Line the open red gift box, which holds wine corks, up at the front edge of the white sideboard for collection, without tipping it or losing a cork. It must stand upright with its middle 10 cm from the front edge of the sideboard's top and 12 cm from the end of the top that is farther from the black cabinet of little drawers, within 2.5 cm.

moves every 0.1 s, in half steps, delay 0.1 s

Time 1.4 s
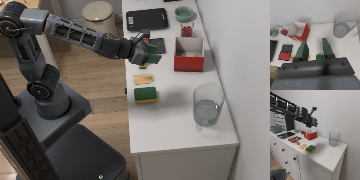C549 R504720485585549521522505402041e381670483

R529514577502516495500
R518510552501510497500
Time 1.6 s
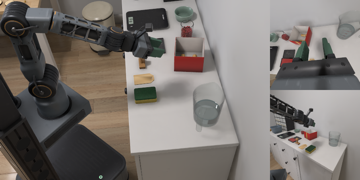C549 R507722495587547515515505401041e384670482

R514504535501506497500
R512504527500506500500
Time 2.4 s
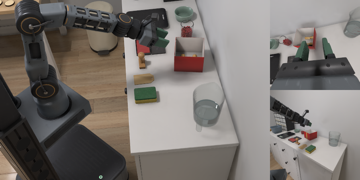C549 R514726513587549504502504400041e395670486

R537530591498514513500
R535532592498512513500
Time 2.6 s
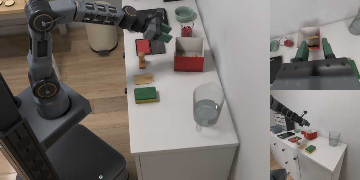C549 R519729523585553498496503400041e402672490

R537534591498510513500
R540538585498508510500
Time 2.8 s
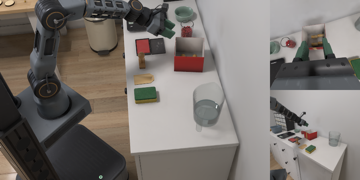C549 R522733533582557494492502400041e410675496

R541542578498506510500
R539546561500504509500
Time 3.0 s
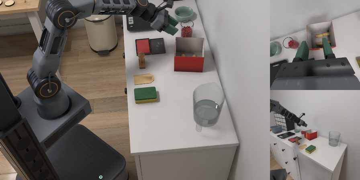C549 R527737542579560491488501401041e417680503

R533544541499502507500
R519528519
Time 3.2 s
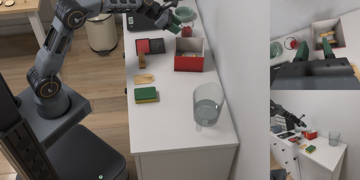C549 R531742548577563490487500401041e424685508

R508510507500500500500
R500498500
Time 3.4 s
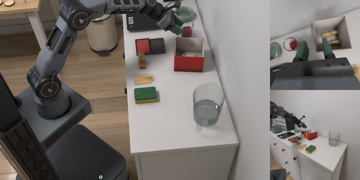C549 R533745550576564489487499401041e427688511

hold
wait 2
R518524500
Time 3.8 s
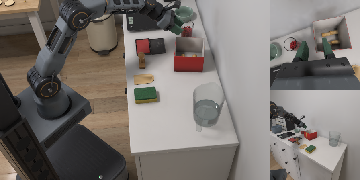C549 R532744550576564489487500401041e427688511

R533548498
R538560498
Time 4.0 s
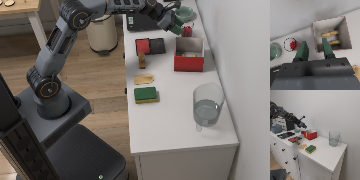C549 R534746550577563490487500401041e428689511

R532554497502500499474
R528544497
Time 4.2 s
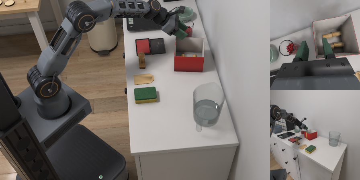C549 R538753550576564489487500401041e432693513

R520534499
R511516499500500500500
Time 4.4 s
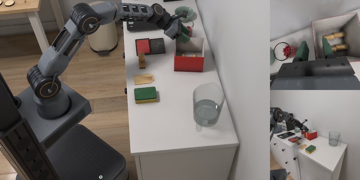C549 R541758549576564490486500401041e435697514

R502504499
hold
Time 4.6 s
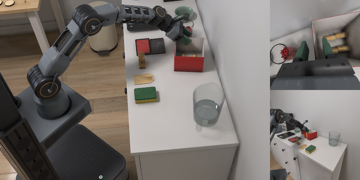C549 R543760549577564490487500401041e437698514

R500500500500500500466
hold
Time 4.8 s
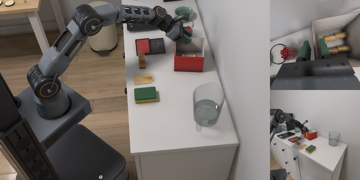C549 R543760549576564490486500401025e437698514

hold
hold
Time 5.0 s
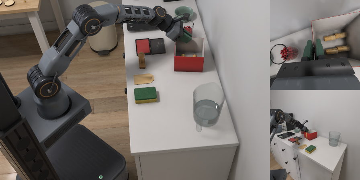C549 R543760549576564490486500401007e437698514

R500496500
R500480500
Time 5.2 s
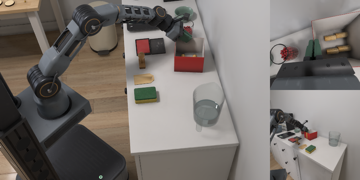C549 R543760549576564490486500401003e437698514

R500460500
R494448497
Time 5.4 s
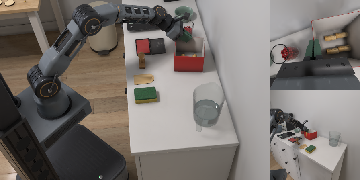C549 R543759549576564490486500401002e436698514

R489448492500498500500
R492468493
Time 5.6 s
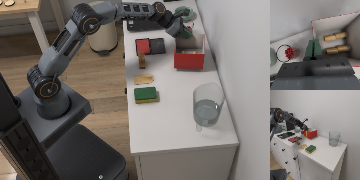C549 R542753549576564490486501401005e435696513

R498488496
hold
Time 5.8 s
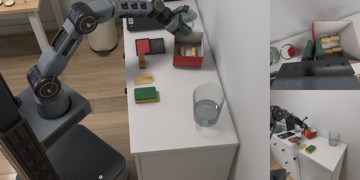C549 R541749548577564491487501401010e433694512

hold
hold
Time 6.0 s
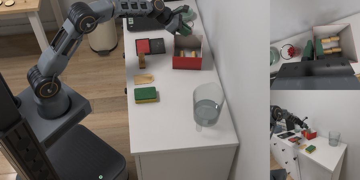C549 R541749548576564491487501401010e433694512

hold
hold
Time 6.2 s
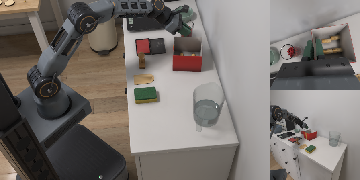C549 R541749548577564491487501401010e433694512

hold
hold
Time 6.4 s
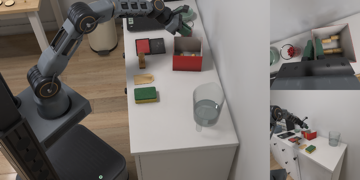C549 R541749548577564491487501401007e433694512

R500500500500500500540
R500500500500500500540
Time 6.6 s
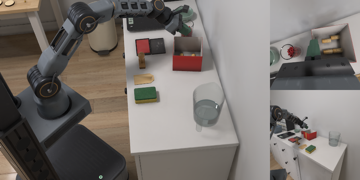C549 R541749548577564491487501401000e433694512

R500500500500500500540
R500500500500500500540
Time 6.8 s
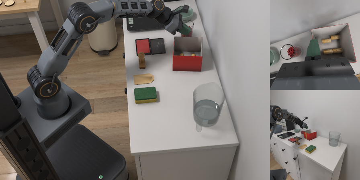C549 R541749548577564491487500401000e433694512

R500500500500500500539
hold
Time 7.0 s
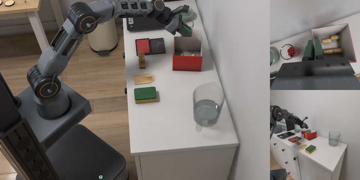C549 R541749548577564491487500401012e433694512

hold
hold
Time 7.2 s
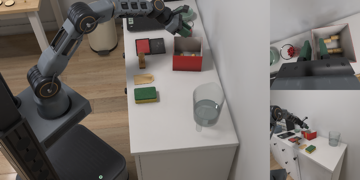C549 R541749548577564491487500401030e433694512

hold
hold
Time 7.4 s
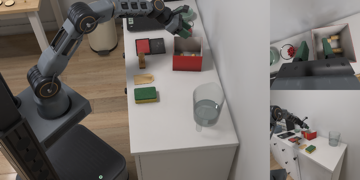C549 R541749548577564491487500401042e433694512

R501504502
R500526509
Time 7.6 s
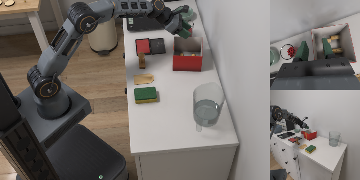C549 R541749548577564491487501401042e433694512

R498548517497500499474
R498554514
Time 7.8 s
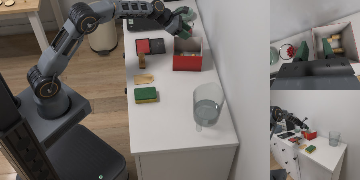C549 R541753549577564490487500401042e434694512

R498542505500502500500
R498524501
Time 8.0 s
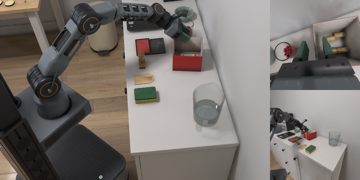C549 R541758550577563490487499401038e435697514

hold
hold
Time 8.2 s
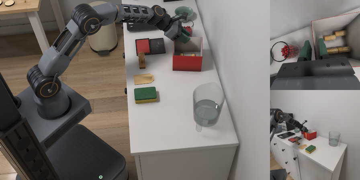C549 R541760551577563489486500401020e436698515

R500500500500500500484
hold
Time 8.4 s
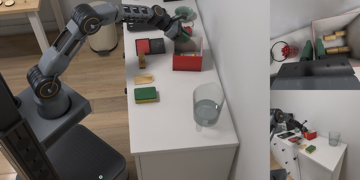C549 R541760551577563489486500401012e436698515

hold
hold
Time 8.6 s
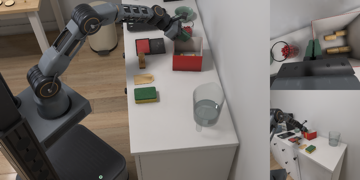C549 R541760551577563489486500401003e436698515

R500496500
R500480500
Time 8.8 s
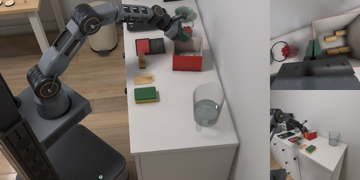C549 R541760551577563489486500401002e436698515

R500460500500498500500
R495448496
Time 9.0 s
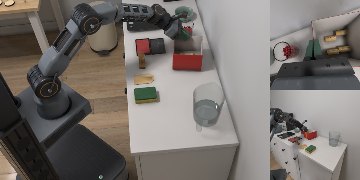C549 R541757551577564490487500401002e435697515

R491448491
R492466493
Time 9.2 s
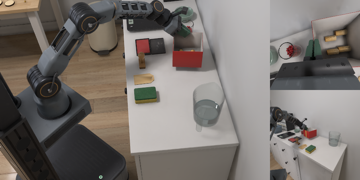C549 R540752550577564490487500401002e434695513

hold
hold
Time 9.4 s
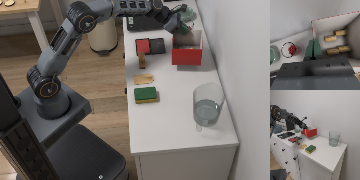C549 R539749549577564490487500401002e432693512

hold
R500498500
R493488490499498498500
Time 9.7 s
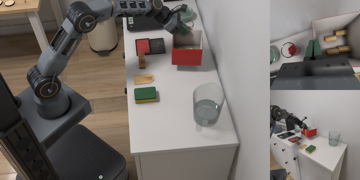C549 R539749549577564490487500401002e432693512

R479468473499496498500
R461458451500494500500
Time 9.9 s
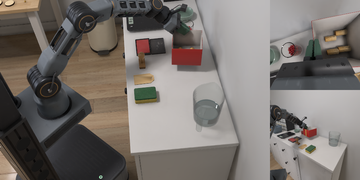C549 R539748549577563490488500401002e431692512

R448464430
R444478419501496502500
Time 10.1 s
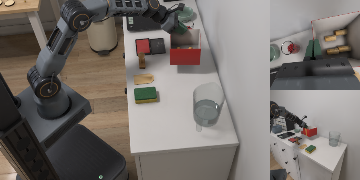C549 R535744544577563492490500400002e427687507

R443486413501496502500
R443490408
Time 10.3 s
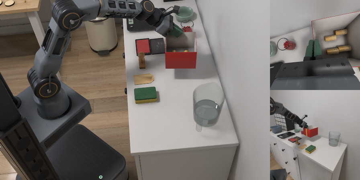C549 R529741535577563494492500400002e420680501

R444494407498498501500
R444498403
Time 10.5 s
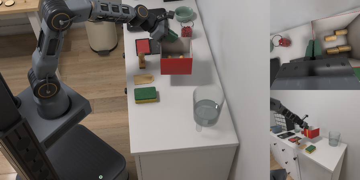C549 R523740525577563495493501400002e413676496

R449500403
R452500401500502500500
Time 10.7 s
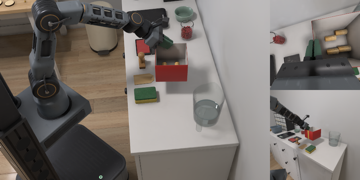C549 R517739515577563495494500400002e406673491

R454502400500504500500
R456506399498506501500
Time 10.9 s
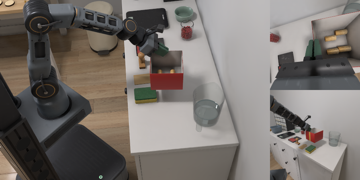C549 R511739504578563495494500400002e399671487

R459508397498508501500
R463514400497508499500
